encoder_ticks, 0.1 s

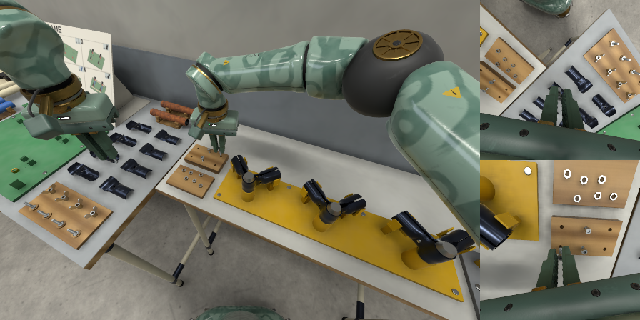R joints 112 -8 -115 62 -93 86 -134, 542 61 64, 2 -1 -100, 13 99 0, 9. L joints 141 58 -125 119 -101 98 -148, 429 280 166, 0 0 -100, -15 99 0, 9. Torso joints 269. Base. Head 0 50. Camera 172 0 450, 64 0 -77, 0 -100 0
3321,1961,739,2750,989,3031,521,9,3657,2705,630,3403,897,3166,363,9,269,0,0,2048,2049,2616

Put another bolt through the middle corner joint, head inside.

3367,1967,754,2754,1006,3073,497,0,3657,2705,630,3403,897,3166,363,0,269,0,0,2048,2049,2616
